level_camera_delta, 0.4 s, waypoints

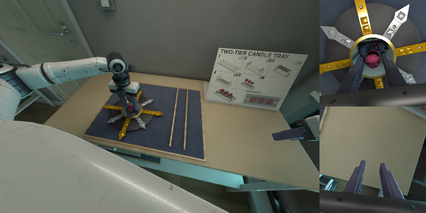R 412 331 146, 16 95 27, 99 -16 -3, 35. L -159 459 373, 0 100 0, 97 0 -23, 46. Base. Head 23 50. Camera 509, 0 77 64, 100 0 0

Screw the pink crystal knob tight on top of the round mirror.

R500500500 L500500500500500500474 B500500500
